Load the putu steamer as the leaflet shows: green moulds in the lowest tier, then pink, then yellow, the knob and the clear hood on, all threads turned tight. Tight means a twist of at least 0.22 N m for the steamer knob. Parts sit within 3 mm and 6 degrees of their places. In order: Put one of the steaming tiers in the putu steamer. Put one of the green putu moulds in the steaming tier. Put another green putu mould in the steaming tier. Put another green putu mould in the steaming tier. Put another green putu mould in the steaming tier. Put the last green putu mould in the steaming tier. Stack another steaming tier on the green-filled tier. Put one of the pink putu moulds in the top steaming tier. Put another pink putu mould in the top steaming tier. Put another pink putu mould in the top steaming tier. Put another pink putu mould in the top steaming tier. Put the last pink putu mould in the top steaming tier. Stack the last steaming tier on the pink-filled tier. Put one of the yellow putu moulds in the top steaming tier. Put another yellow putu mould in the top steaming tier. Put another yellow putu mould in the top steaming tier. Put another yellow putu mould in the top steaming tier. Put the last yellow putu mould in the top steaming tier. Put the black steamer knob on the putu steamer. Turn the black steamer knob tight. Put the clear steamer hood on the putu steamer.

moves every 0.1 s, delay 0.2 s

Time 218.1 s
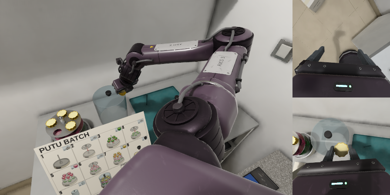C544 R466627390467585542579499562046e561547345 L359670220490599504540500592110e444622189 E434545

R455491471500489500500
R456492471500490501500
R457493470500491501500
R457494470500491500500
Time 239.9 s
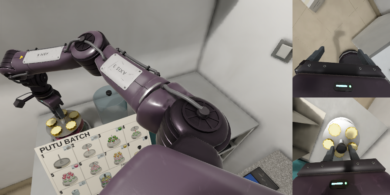C544 R399635356500600500414500550045e469547337 L360670220490599504540500592110e445622190 E434545

hold
hold
hold
R502499498500504500494
R502499498500522500500
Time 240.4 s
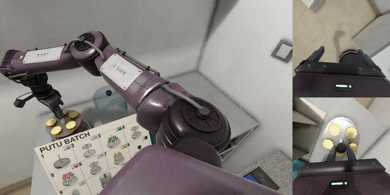C544 R399636356500600500414500550032e469547337 L360670220490599504540500592110e445622190 E434545

R502499498500542500500e495505496
R502499498500551500500
R502499499500552500500e495502496
R502499499500552500500
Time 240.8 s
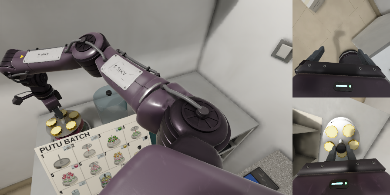C544 R399636356500600500435500576032e469548337 L360670220490599504540500592110e445622190 E434545

R502499499500552500500e495503496
R502499499500552501500e497498496
R502499499500552500500
R502499499500553500500e495504496
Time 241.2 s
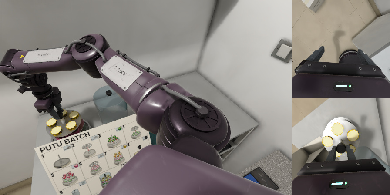C544 R399636356500600500510500599032e469549337 L360670220490599504540500592110e445622190 E434545

R502499499500553501500e497500497
R502499500500552501500
R502499500500552500500e495502496
R502499500500552500500e495499496
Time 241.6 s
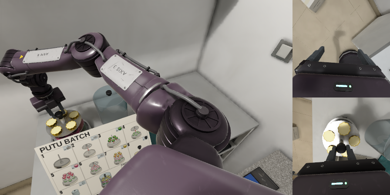C544 R399635356500600500573500569032e469548337 L360669220490599504540500592110e445622190 E434545

R502499500501552500500
R502499500501553500500e495503496
R503499500500552501500e498499498
R503499500500552500500
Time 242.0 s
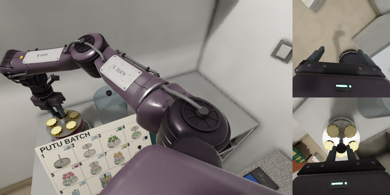C544 R399636356500600500599500485032e469549337 L360670220490599504540500592110e445622190 E434545

R503499500501552500500e496503497
R503499500501553500500e496500497
R503499500500553500500e496501497
R503499499500552500500e496501497
